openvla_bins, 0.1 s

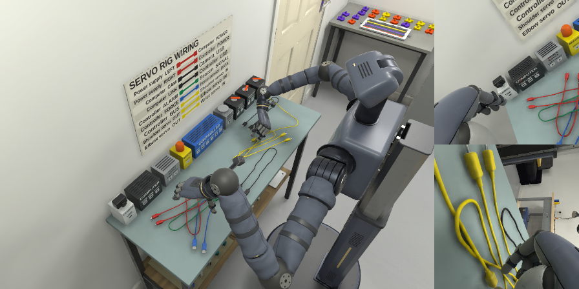R 191 -40 1605, -56 77 29, 55 61 -57, 9, tips 15 30 124, 15 64 125, 6 44 74, -10 40 66, -22 39 59. L -59 175 1001, 0 68 73, 82 42 -39, 96, tips 15 12 123, 21 -106 124, 4 -106 125, -13 -107 122, -28 -104 102. Base. Camera 1172, 0 -68 -73

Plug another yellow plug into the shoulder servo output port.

128 130 130 128 127 127 23 128 128 128 128 128 128 128 128 128 128 128 128 128 128 128 128 128 128 128 128 128 255 128 128 128 128 128 128 128 128 128 128 128 128 128 128 128 128 128 128
